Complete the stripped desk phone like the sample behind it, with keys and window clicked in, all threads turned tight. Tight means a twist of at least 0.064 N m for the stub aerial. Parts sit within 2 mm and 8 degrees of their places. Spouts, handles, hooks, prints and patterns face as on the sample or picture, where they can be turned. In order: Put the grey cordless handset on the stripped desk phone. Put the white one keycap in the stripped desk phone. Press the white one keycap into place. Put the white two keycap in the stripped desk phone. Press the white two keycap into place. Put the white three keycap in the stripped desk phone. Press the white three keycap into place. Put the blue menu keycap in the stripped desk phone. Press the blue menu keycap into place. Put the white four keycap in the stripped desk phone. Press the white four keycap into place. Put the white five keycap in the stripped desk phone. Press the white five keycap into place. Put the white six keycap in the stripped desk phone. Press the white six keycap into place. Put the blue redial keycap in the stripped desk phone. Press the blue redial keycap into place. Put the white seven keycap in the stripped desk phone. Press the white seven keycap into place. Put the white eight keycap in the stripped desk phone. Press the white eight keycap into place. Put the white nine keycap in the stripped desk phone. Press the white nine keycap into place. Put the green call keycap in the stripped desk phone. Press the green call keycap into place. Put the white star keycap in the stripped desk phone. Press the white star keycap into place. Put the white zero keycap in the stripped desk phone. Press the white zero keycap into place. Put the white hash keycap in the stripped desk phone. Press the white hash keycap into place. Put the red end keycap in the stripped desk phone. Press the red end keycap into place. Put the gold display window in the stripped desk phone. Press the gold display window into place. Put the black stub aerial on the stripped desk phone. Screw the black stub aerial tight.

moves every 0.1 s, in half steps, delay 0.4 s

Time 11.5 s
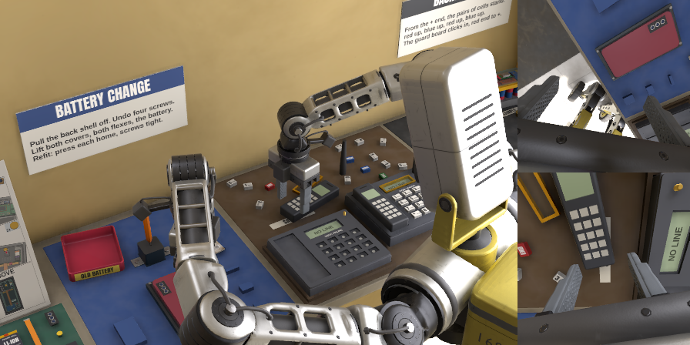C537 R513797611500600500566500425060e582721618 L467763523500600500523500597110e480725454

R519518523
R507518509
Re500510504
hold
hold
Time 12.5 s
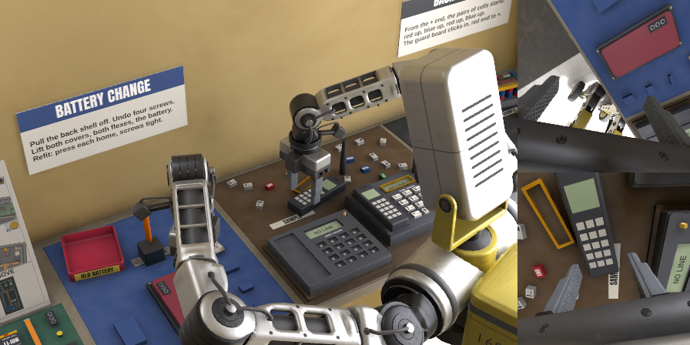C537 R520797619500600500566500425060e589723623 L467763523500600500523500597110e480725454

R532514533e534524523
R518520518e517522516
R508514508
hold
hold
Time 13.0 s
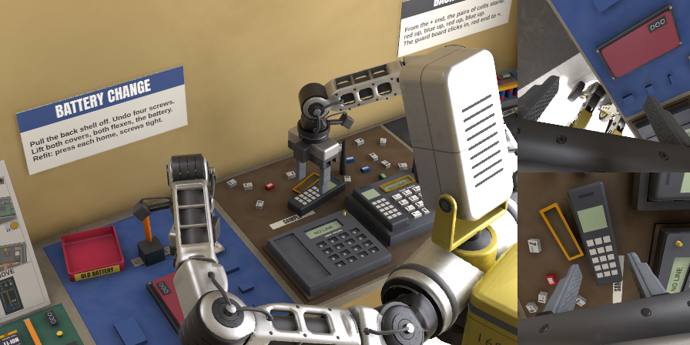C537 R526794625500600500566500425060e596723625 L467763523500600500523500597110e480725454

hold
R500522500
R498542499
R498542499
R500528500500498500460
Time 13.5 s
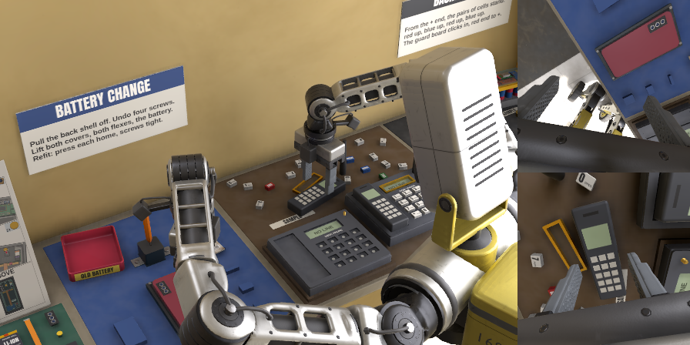C537 R528797628500600500566500425060e598726628 L467763523500600500523500597110e480725454

R500512500500498500460
R500504500500500500460
R500502500500500500490
R501500498500500500490
R500486496500498500490
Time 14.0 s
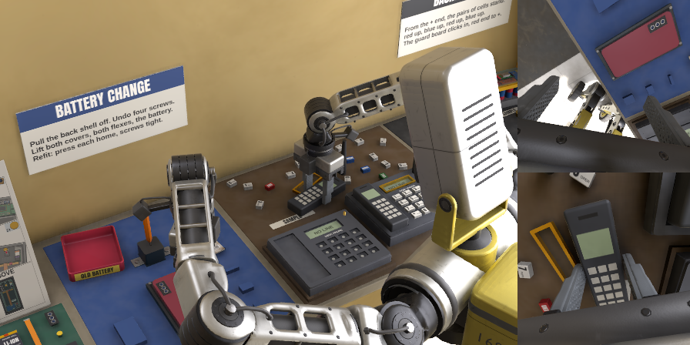C537 R528805628500600500567500426045e597729629 L467763523500600500523500597110e480725454

R497466486500492500500
R493448460500470500500
R486440434500448500500
R482448412500440500500e479468478
R481460401500440500500
R478472396500438500500
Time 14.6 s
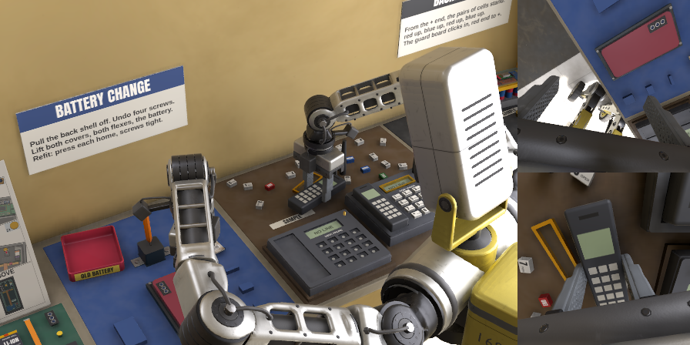C537 R528802626500600500569500428045e597728628 L467763523500600500523500597110e480725454

R477480393500438500500
R478490391500440500500
R479500394498440499500
R480512403498440499500e445502466
R484522420500440500500e450506468
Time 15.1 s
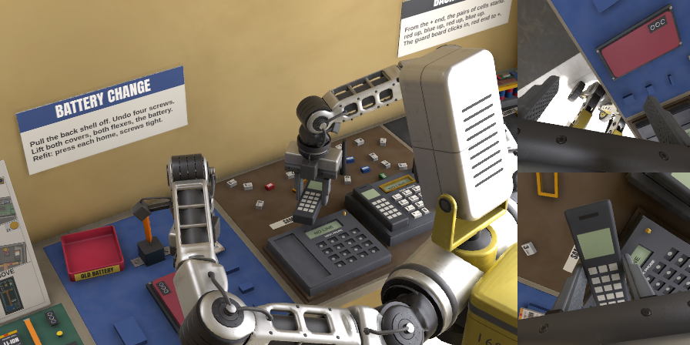C537 R523789602500600500597500475045e591721623 L467763523500600500523500597110e480725454

R489528448500450500500
R496526474500462500500
R498516490497480501500
R499504497499494502500
R500500500500500500500
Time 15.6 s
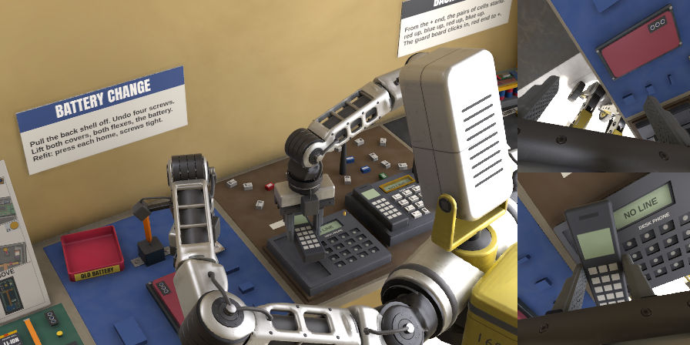C537 R517791575500600501594500533045e576721614 L467763523500600500523500597110e480725454

hold
hold
R500508500
R500518500
R500518500
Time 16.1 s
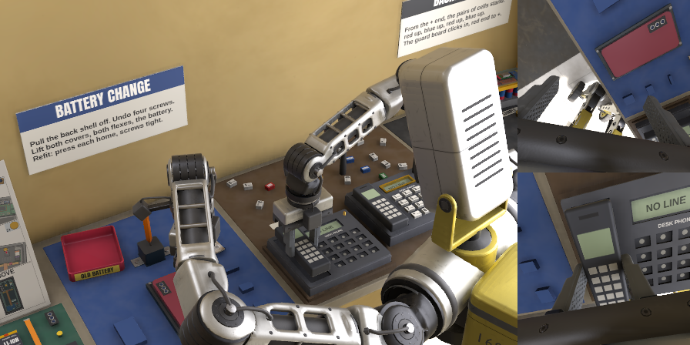C537 R517794571500600500587500549045e573724613 L467763523500600500523500597110e480725454

R500514500500500500510
R500508500
hold
hold
hold
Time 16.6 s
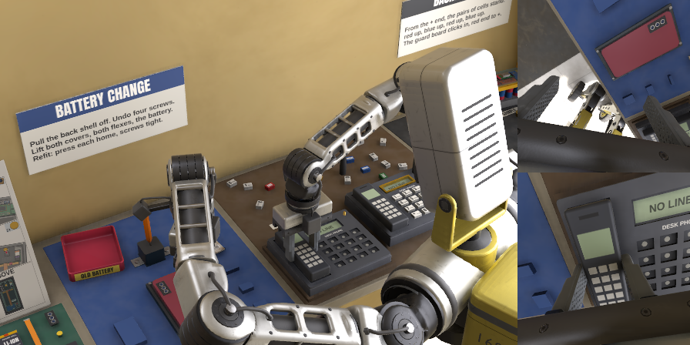C537 R516798571500600500587500549045e572725613 L467763523500600500523500597110e480725454

hold
R500478500
R498456506
R485452535504502502500
R472464566506506502500
R463482589507510505500e512496507
R458494602511512505479
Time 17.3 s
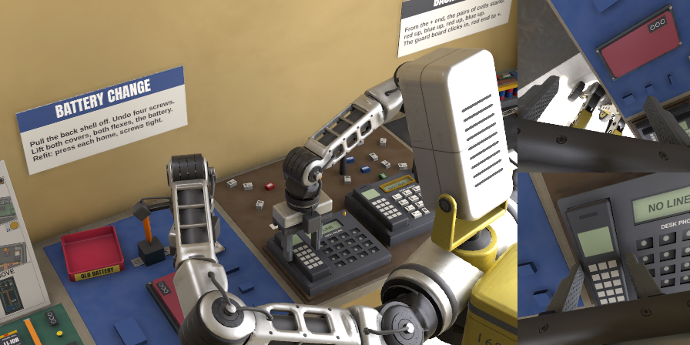C537 R516795571500600500587500549055e573725613 L467763523500600500523500597110e480725454

R454500606511512505500
R455508607511510505500
R455512607511510505500
R456514605511512505500
R456518605511512505500
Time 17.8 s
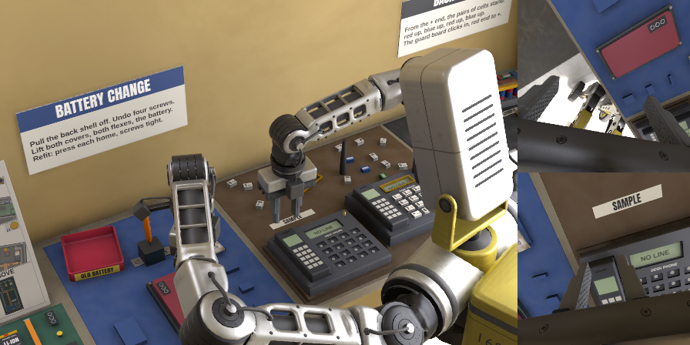C537 R507788593497600507591500542034e576723615 L467763523500600500523500597110e480725454

R455522603511512505500
R459526593511510505500
R464530580513510505500
R475530555511510505500
R485526531508508501500
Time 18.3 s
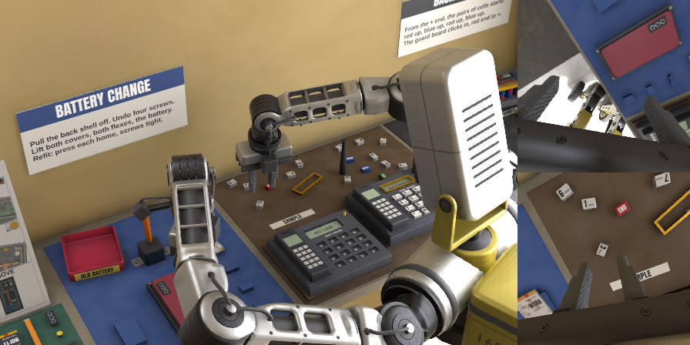C537 R495792623495598517595500532034e571731615 L467763523500600500523500597110e480725454

R493514512
R497506503502500501500
hold
hold
R501514498
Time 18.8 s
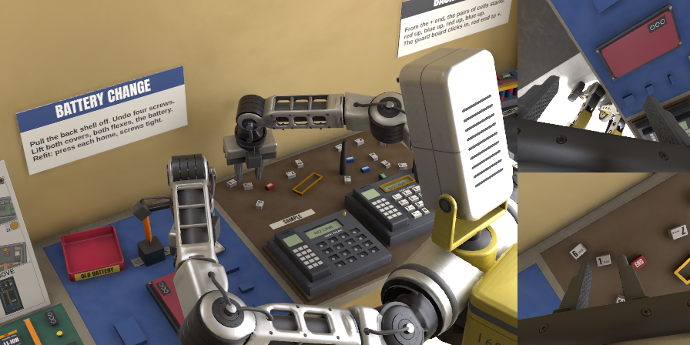C537 R489799639495597525597499523034e562741610 L467763523500600500523500597110e480725454

R501526498502502501500
R501526498
R501516498500500500466
R500506500
hold
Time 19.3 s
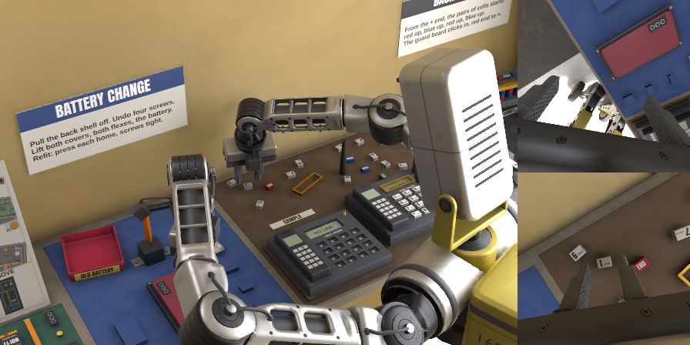C537 R488802639494596526597500523034e562742610 L467763523500600500523500597110e480725454

R498500499
R499498497
R506484490500498500500
R516466478500496500500
R532460455500494500500e540444523
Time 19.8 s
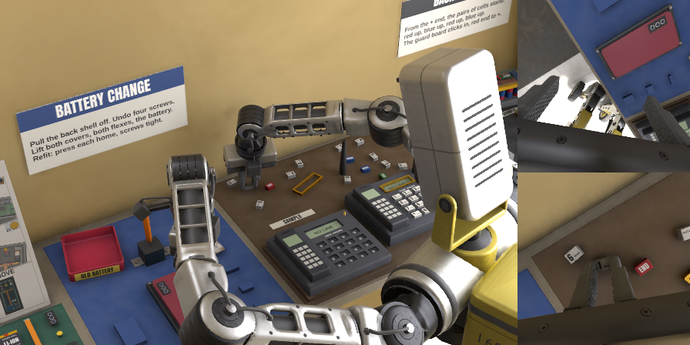C537 R488805639494596526597500523019e562743610 L467763523500600500523500597110e480725454

R546460430500490500500e552434526
R559466414498488499500e557440524
R565472406498488499500e553448518
R567478400498488499500e546454510
R568484398498488499500
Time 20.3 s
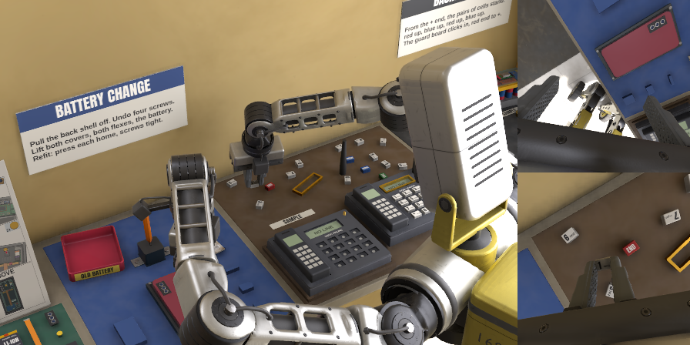C537 R493798631493596527596500527019e567736614 L467763523500600500523500597110e480725454

R569490397499488497500
R568494398499488497500
R566502404498488499500e511474489
R560508412498488499500e504476486
R543516433498490499500
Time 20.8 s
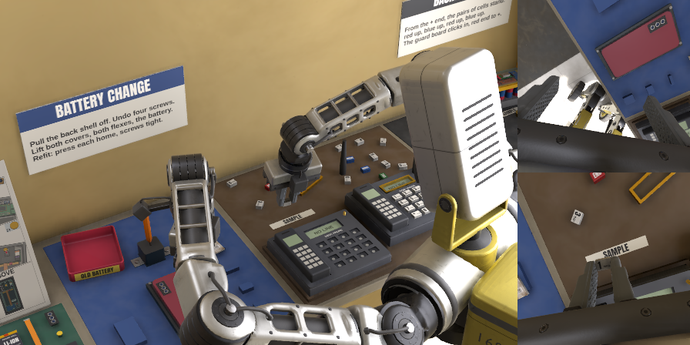C537 R511791604489596525592501538019e581721618 L467763523500600500523500597110e480725454

R524522458498492499500
R512516481
R504506495500498500500
hold
hold
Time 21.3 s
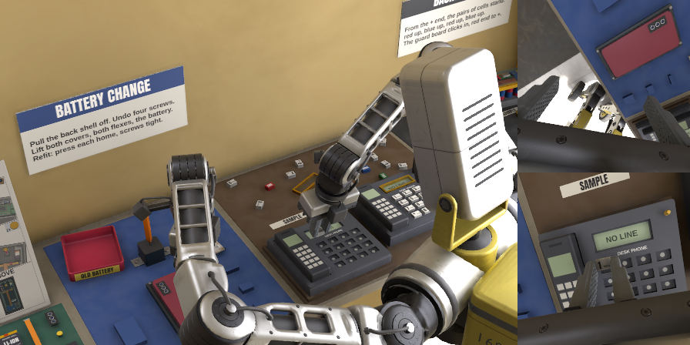C537 R526793582487596524588500548019e584715615 L467763523500600500523500597110e480724454

R499506497
R500514496
R499516497
R500512500500498500510
R500506500501500498506
hold
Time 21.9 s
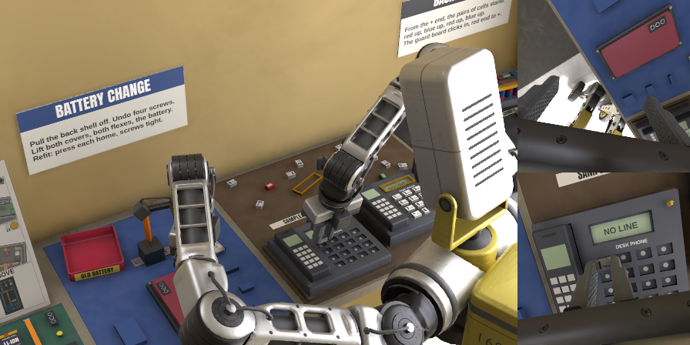C537 R527795580486596523587500549019e582716615 L467763523500600500523500597110e480725454

R500502500500500500500
R499498502
R500486500
R500476500496500498500
R499484502474500485500
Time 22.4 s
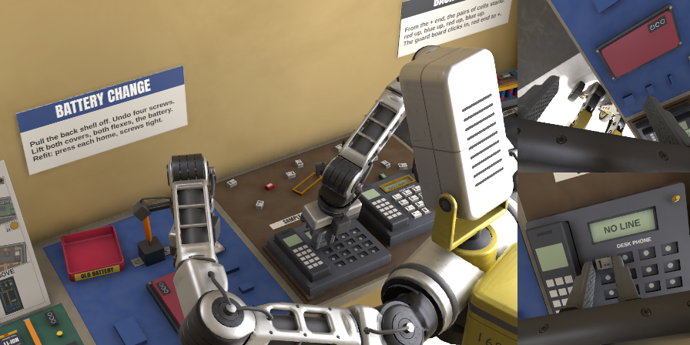C537 R527798580487596524587500549025e581717615 L467763523500600500523500597110e480725454

R498498504454500474475
R498504504466500482500
R500502500488500493500
hold
R500502500
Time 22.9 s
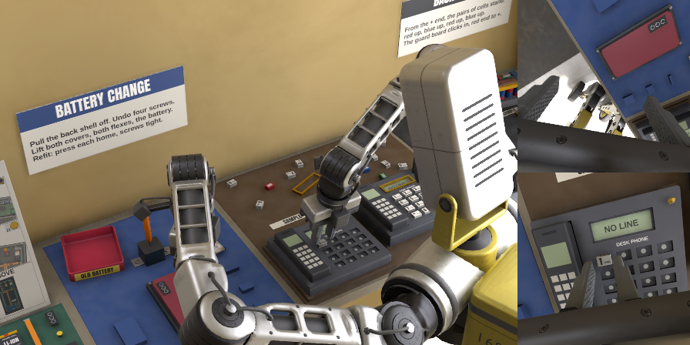C537 R527794580492598515587500549025e583718617 L467763523500600500523500597110e480725454

R500512500
R500524500
R500532500
R500532500
R500532500e492508499
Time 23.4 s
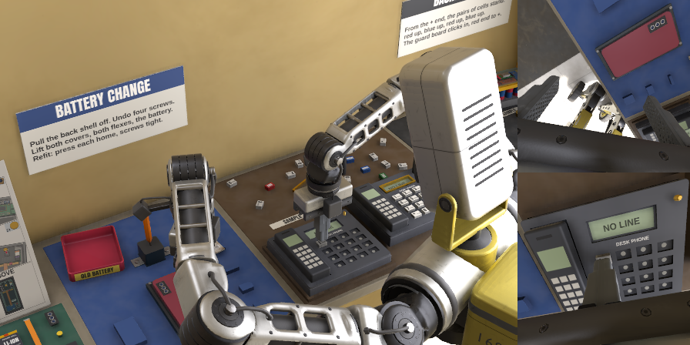C537 R527795581500600500587500549000e585723621 L467763523500600500523500597110e480725454

hold
hold
hold
R500508500
R500486506500500500534
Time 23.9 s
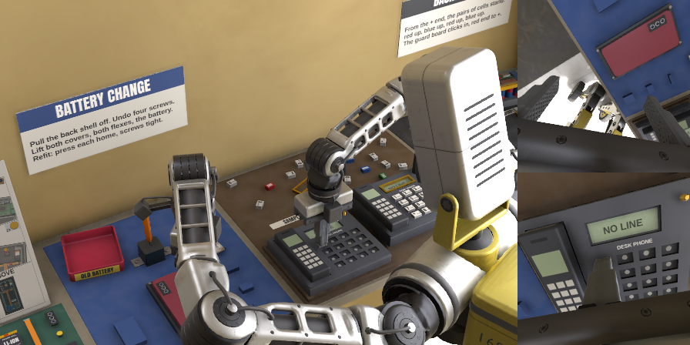C537 R527798581499600500587500549000e584724621 L468763523500600500523500597110e480724454

R491470537502498501500
R485464572503496503500
R482476596503496503500
R483486610504496502500e530508517
R485494615506496502500e526510515
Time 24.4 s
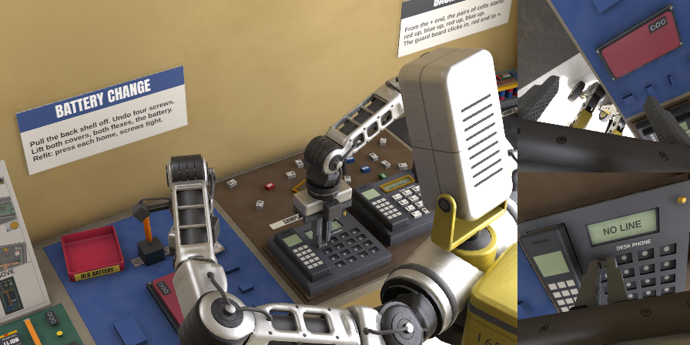C537 R527796582500600501587500550025e584724621 L467764523500600500523500597110e480725454

R490496617506494502500e526514515
R498500618506494502500
R505502617507496505500
R515504615507496505500
R524506614506494502500
